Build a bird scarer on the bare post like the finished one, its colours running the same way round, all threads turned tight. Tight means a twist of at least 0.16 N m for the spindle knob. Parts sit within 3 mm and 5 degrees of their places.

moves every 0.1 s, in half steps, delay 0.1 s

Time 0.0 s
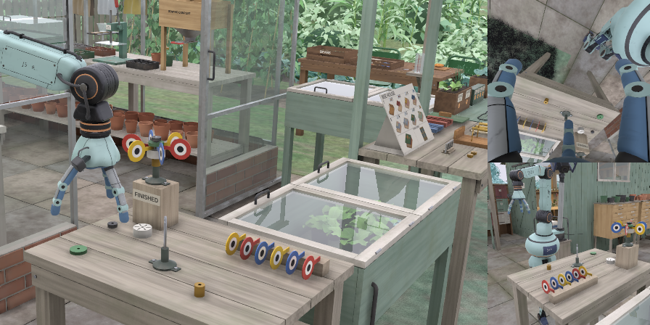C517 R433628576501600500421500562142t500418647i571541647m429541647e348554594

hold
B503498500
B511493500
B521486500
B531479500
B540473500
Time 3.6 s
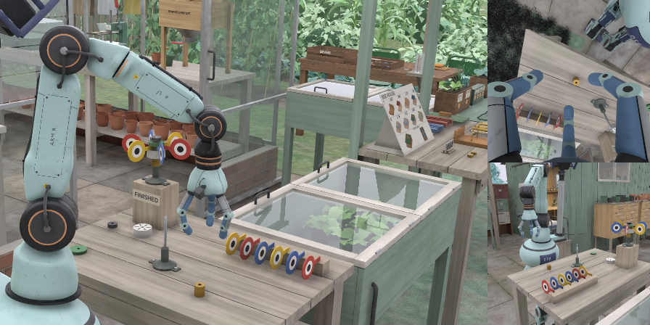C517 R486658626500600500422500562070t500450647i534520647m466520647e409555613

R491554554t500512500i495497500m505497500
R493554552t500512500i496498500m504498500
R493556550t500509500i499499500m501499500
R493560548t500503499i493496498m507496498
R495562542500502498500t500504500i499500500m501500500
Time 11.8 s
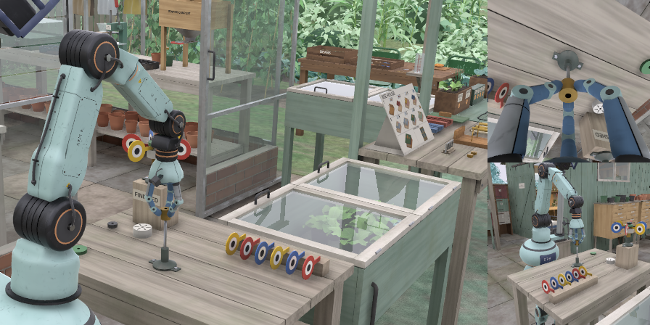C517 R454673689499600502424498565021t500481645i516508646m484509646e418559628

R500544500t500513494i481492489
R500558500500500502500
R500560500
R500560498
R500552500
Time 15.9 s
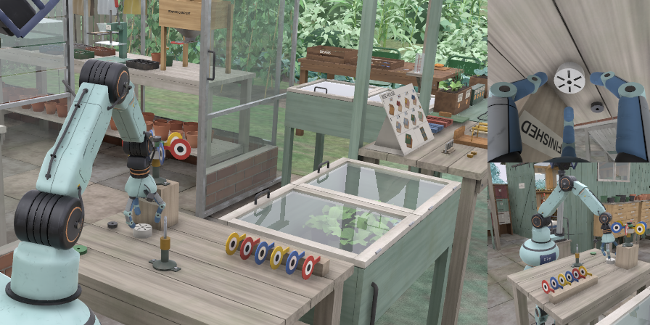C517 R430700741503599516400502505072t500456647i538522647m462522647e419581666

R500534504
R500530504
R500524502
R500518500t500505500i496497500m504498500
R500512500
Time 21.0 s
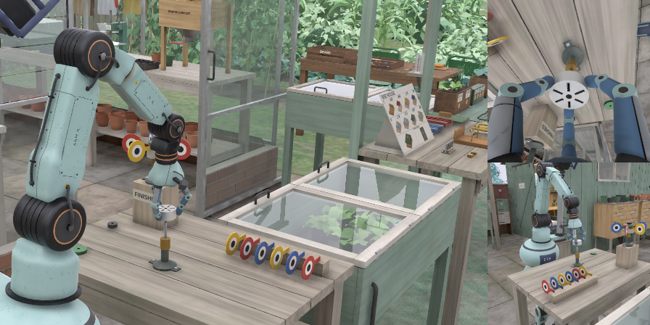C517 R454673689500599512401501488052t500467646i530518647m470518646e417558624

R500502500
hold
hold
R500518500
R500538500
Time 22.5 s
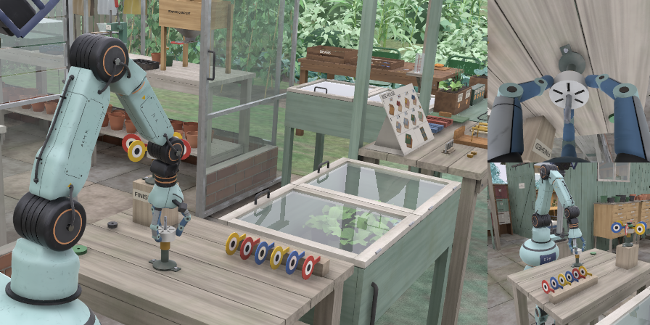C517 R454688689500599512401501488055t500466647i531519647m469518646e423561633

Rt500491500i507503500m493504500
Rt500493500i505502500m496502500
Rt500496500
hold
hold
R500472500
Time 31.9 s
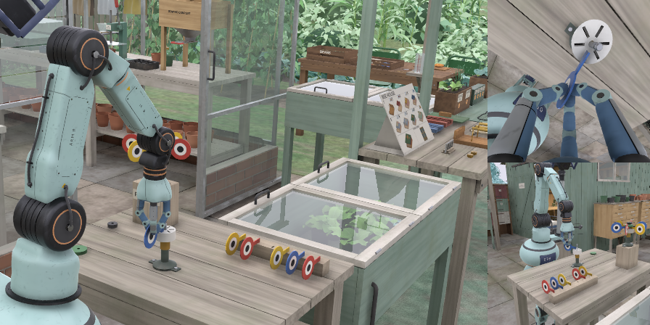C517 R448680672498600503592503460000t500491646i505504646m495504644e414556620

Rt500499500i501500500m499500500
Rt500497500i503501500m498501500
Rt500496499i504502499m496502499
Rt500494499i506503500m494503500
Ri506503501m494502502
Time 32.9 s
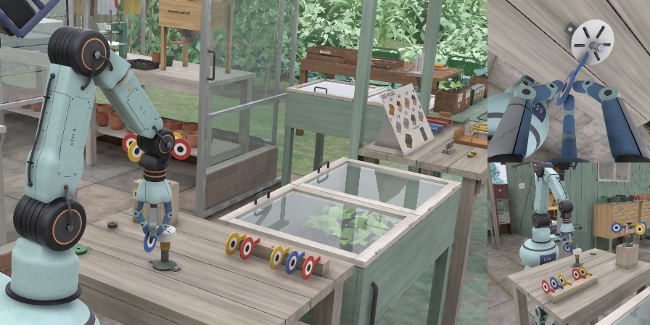C517 R448681672498600503592503460017t500482647i514508647m486508646e414556620

R544442503
R586462510500502498500
R616482515500504498500
R624500515500506498500
R626512513502508498500
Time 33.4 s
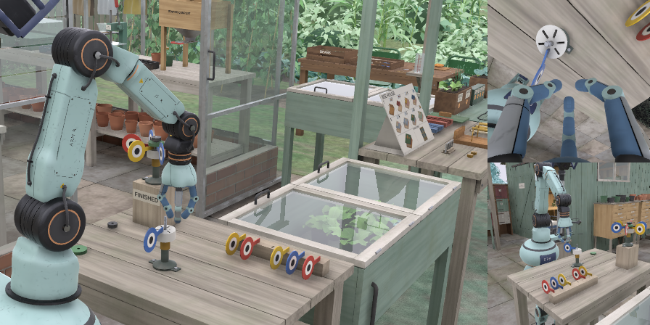C517 R467669674498600503591503459024t500479647i517510647m483510646e416557620

R628516515502508496500
R628518515502506496500
R628520515500506496500
R626524515502508496500
R626526515502508496500
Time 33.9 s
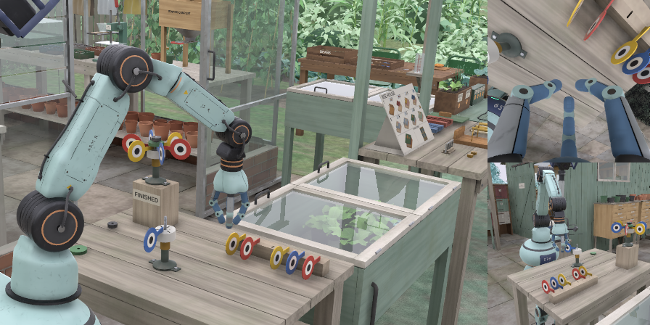C517 R502674678500600504588502453024t500479647i517510647m483510646e437566632

R626528513502508496500
R626532515502506496500
R622538515502506496500
R612542513500506496500
R582546510
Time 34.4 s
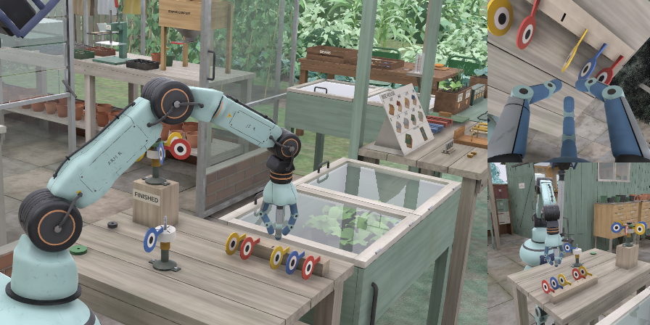C517 R535682681502600505585501447024t500479647i517510647m483510646e460585639

R544546507
R518530506
R504510504502502498500
R500500502
hold
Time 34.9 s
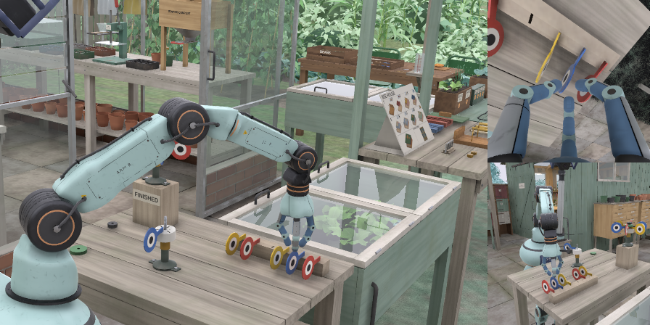C517 R544689683503600505584501446024t500479647i517510647m483510646e470598642

R500502500
R500514500
R500526502
R500534502
R502534502
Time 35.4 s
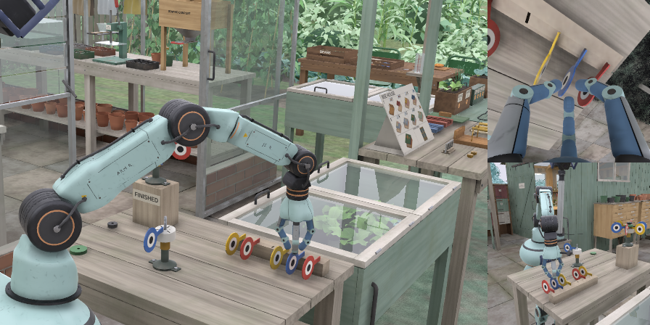C517 R544693683503600506584500446024t500479647i517510647m483510646e470598642

R500530500
R500522500t500505500i496497500m504498500
R500514500
R500508500t500505500i496498500m504497500
Rt500505500i495498500m504497500
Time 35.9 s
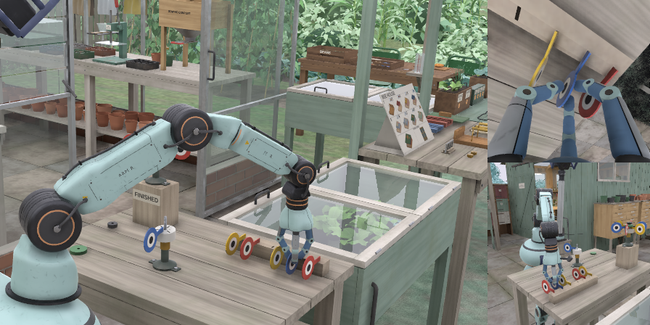C517 R544699683503600506584500446017t500484647i514508647m486509646e472601643

Rt500505500i495498500m504497500
Rt500505500i495497500m504498500
Rt500505500i495497500m504498500
R500500500500500502500t500501500i495497500m505497500
Rt500500499i500499499
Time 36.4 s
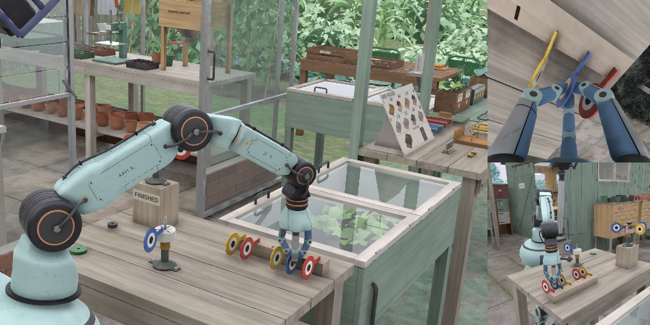C517 R544699683503600506584500446006t500489647i509506648m490506647e472602643

R500494500m506496499
R500484500t500512494i487492492m511493492
R500476500t500522488i475485482m521487483
R500472500t500529481i468481472m528483473
R500472500t500527482
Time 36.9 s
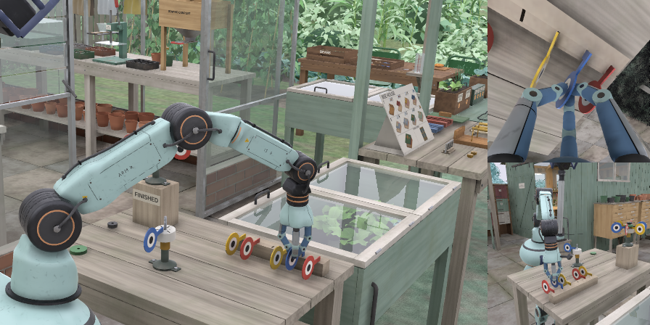C517 R544696683502600506584501446000t500490646i506504646m495504646e471601643

R500478500t500526483m528483473
R500488500i471482473
hold
hold
hold
R494474500498478500500
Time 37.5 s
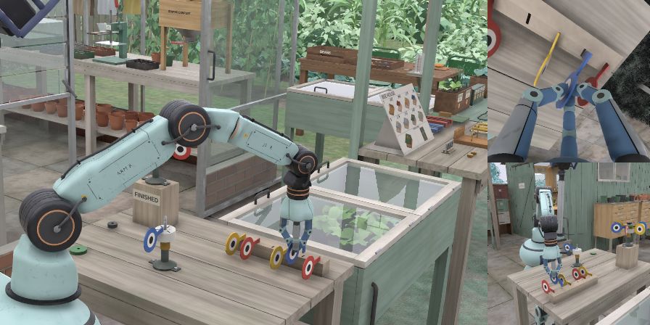C517 R544692683502600506584501446000t500492646i505504646m495504646e470599642

R484446504498454500500
R460428511500428500500
R436426518498408500500
R421432522498396500500
R415448524498396502500
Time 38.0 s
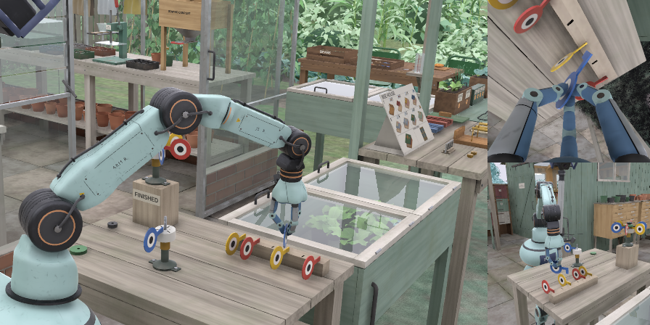C517 R536678685501600505600500493000t500492646i505504646m495504646e463590641

R413460524498396502500
R413468526498396500500
R411474526498396500500
R413478524498396500500
R413482524498396500500
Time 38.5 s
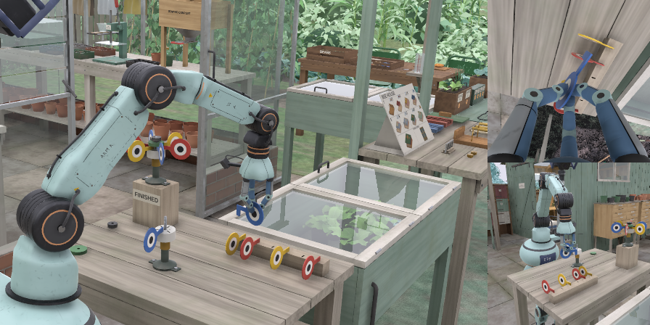C517 R512667692498600502561500579000t500492646i505504646m495504646e448576641

R411486526498394498500
R409488526500396498500
R407490526500396500500
R401494527500394500500
R399500529500396500500
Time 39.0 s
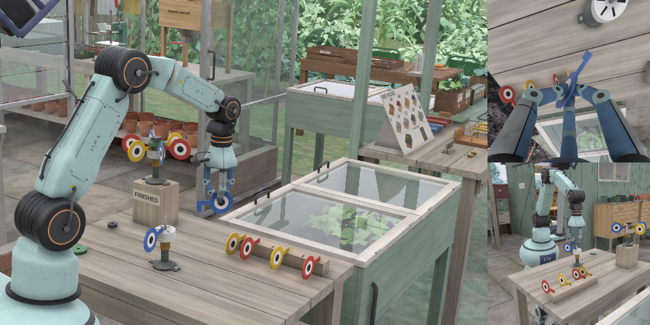C517 R490664698500600500478500597000t500492646i505504646m495504646e434568639

R395506529500398500500
R399514529500406500500
R425526522502436500500
R460534511502470502500
R486524504500490502500
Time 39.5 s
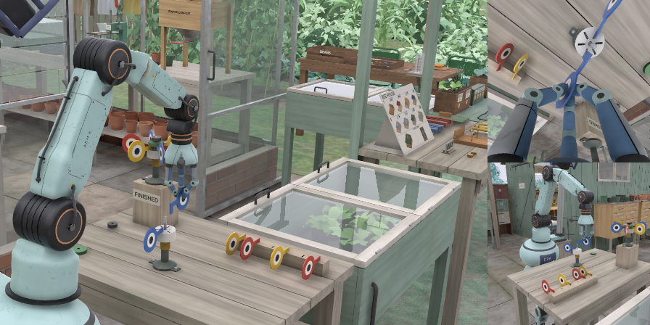C517 R462666706502600501408501539000t500492646i505504646m495504646e423564638

hold
R500500500500500500500
hold
R500502500
R502512500504500500500
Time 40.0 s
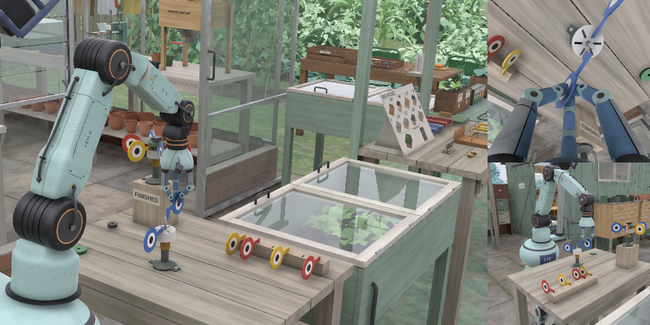C517 R460669706501600501406501534000t500492646i505504646m495504646e423564639

R502524498506500500500
R500528498
R500526500
R500520500
R500514500
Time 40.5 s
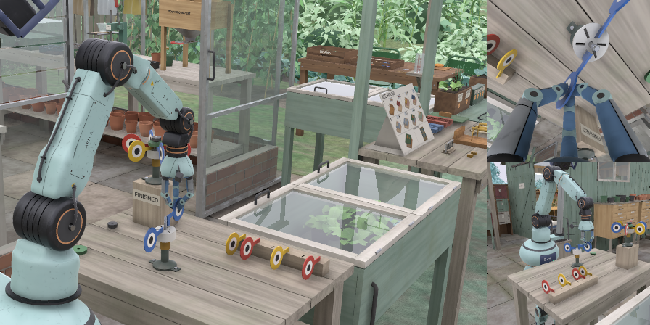C517 R460675706501600503406500534000t500492646i505504646m495504646e424565640

R500508500
hold
hold
hold
R500508500
R500518500
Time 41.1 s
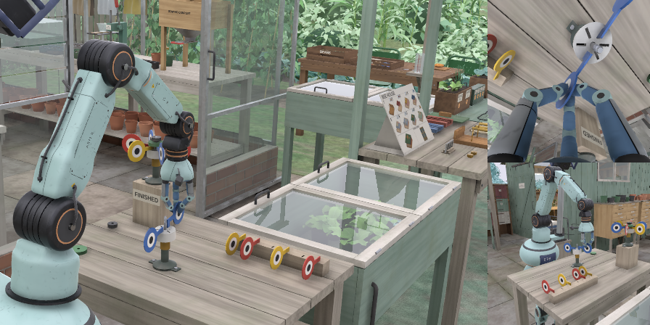C517 R460677706501600503406500534000t500492646i505504646m495504646e425565641

R500518502
R500510502t500520488i477485481m522486481
Rt500507497i491495495m508495495
Rt500499500i501500500m499500500
Rt500497500i503501500m498501500
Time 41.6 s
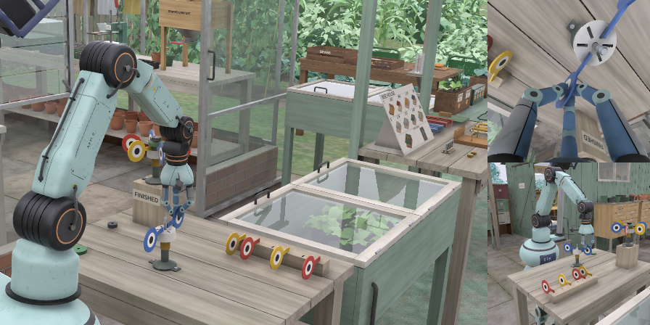C517 R460680706501600503406500534000t500491646i505505646m494504646e426566643

Rt500496499i504502499m496502499
Rt500493499i507503500m493503500
hold
Rt500497500i505502501
hold
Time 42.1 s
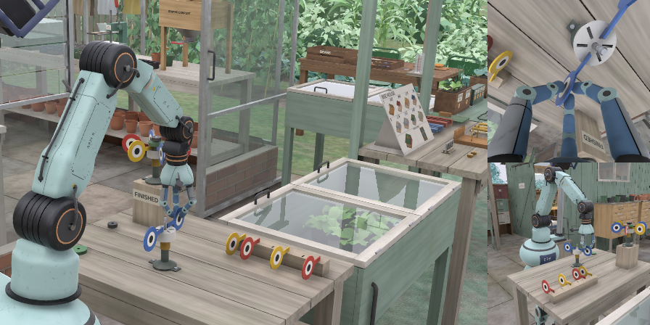C517 R460680706501600503406500534014t500483646i512508646m488508646e426566643

Rm499500500
Rm499500500
hold
hold
R500470500t500497500i504501500m497502500
R504442500500506500500
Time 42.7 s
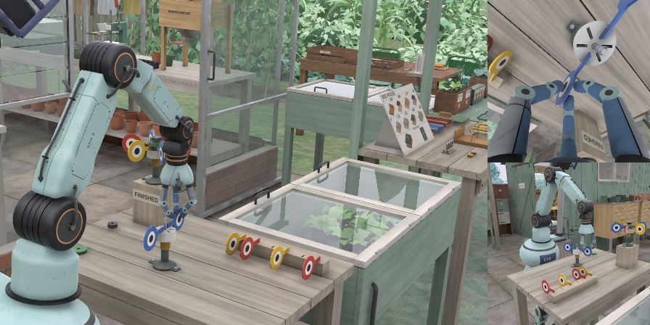C517 R460680706501600503406500534018t500482646i514509646m485508646e426566643

R522438501500536500500i503501500
R542454503498570502500
R556474505498596502500
R560494504498608502500
R556504505498610502500
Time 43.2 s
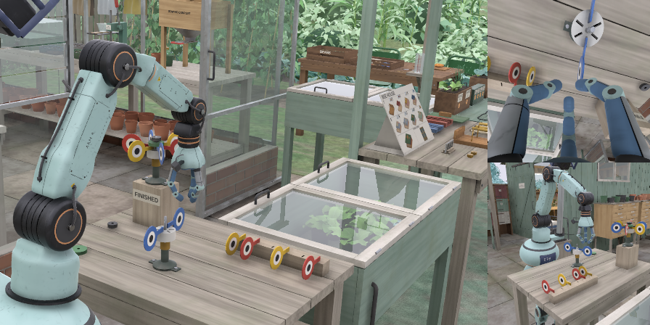C517 R469667707501600502439499579024t500480646i518510646m483510647e426565640

R552508505498612502500
R552512505500616502500
R550514505502616502500
R548514505502616502500
R548516503502614502500
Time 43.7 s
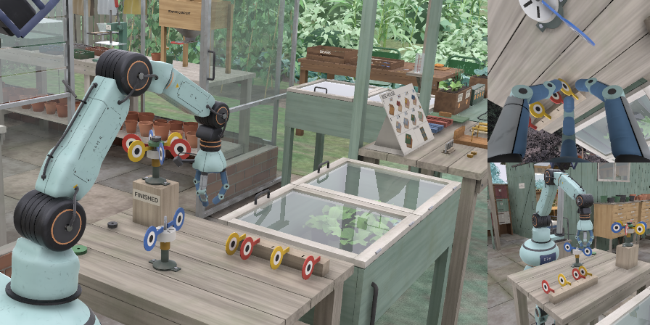C517 R483670708499600501539500592025t500480646i518510646m483510647e434571645

R546522503502612502500
R546524503504614502500
R544528505504616500500
R542534503502614500500
R538542503504614498500
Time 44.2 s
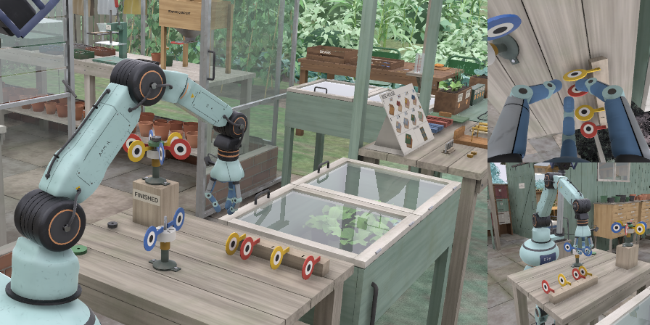C517 R496677709499600504599500510025t500480646i518510646m483510647e442577648

R532548503504604498500
R520550501502574498500
R510546502502538498500
R502528500
R500508500500502500500
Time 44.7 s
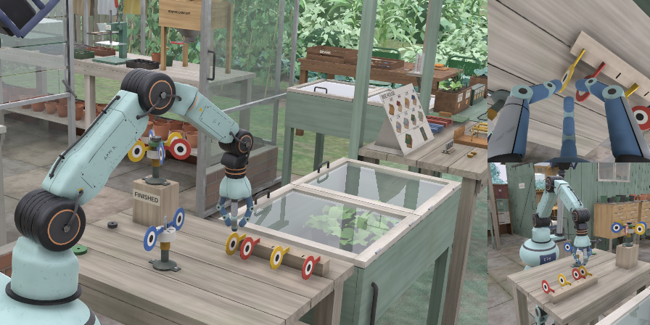C517 R502689710503600506584500446025t500480646i518510646m483510647e448583652

hold
R500500500500500500500
R498504500
R498514500
R498526498500500502500
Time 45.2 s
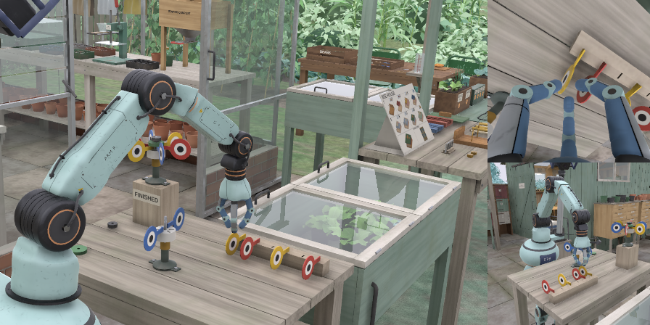C517 R502690710504600506584500446025t500480646i518510646m483510647e448583652

R500534500
R500534500
R500528500
R500520500t500504500i496498500m504497500
R500514500
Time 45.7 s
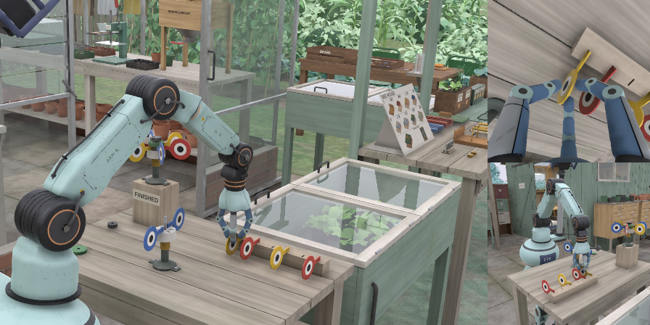C517 R502698710503600505584501446024t500480646i518510646m483510647e450587654

R500508500t500504500i496498500m504497500
Rt500504500i496498500m505498500
Rt500504500i496498500m505498500
Rt500504501i496498500m505498500
Rt500504501i495497500m505497500
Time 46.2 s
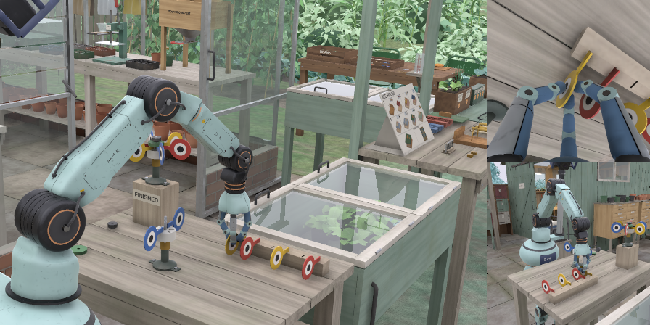C517 R502699710503600506584501446010t500487646i512507647m490506647e450588655

Rt500505500m505497500
Rt500501500i495497500m505497500
R500494500t500500499i495497499m500499499
R500486500t500507497i493496496m507495496
R500476500t500518491i483489487m519488486
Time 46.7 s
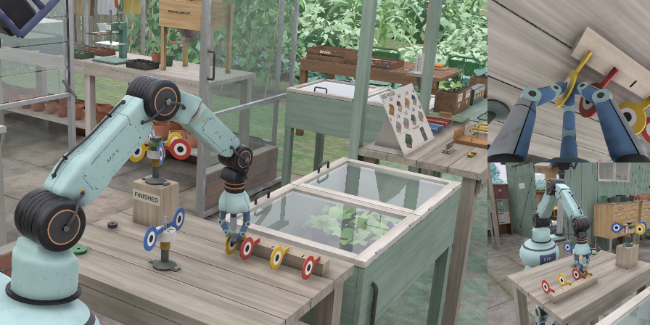C517 R502698710503600506584501446003t500488647i507505648m493504647e450587655

R500470500t500526484i474484477m529483475
R500472500t500527482i472482474m531481472
R500480500i471483473
R500488500
hold
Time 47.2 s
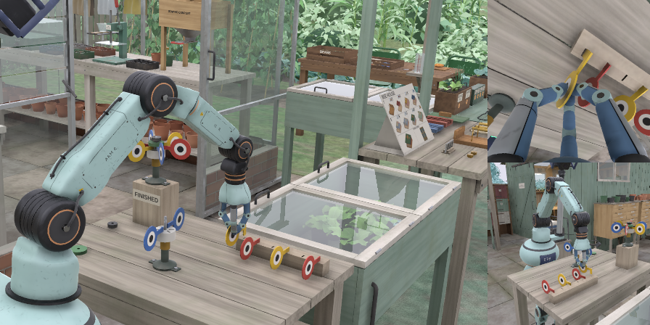C517 R502692710503600506584501446000t500491646i505504646m495504646e449585653

hold
hold
R492476498500506500500
R478448493500512500500
R454428483498522502500
R431420474498528502500
